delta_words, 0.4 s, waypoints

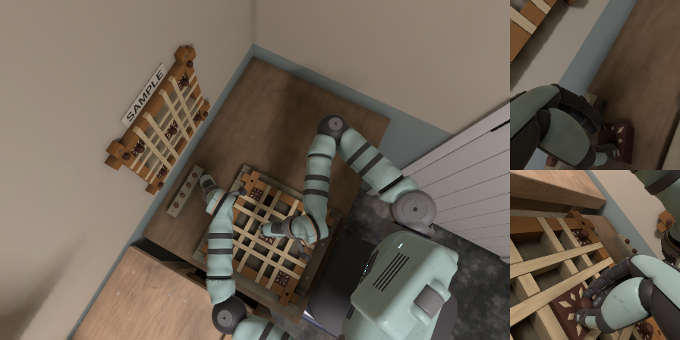R 51 1028 89, -5 100 -4, -99 -4 16, 11, tips 13 27 105, 18 52 106, 3 49 105. L -145 1054 250, -3 100 3, 60 5 -80, 24, tips 13 -21 104, 18 -57 105, 3 -58 105. Base. Camera 1091, 0 96 28, 100 0 0

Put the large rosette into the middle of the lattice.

R down 8 close 11t500503500i500498499m500499500 L down 1 close 7t500496500i499503500m500505500
